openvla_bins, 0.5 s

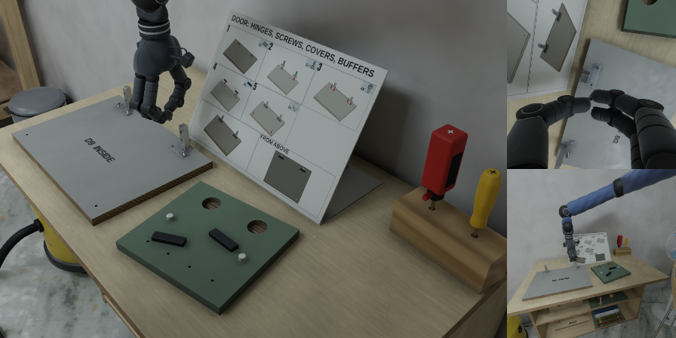R -186 -115 1121, 2 81 59, -57 49 -66, 0, tips 0 -13 158, 15 9 160, -15 10 160. Base. Camera 662, -1 -81 -59

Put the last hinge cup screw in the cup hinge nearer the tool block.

128 131 131 129 129 128 0 128 128 128 128 128 128 128 128 128 128 128 128
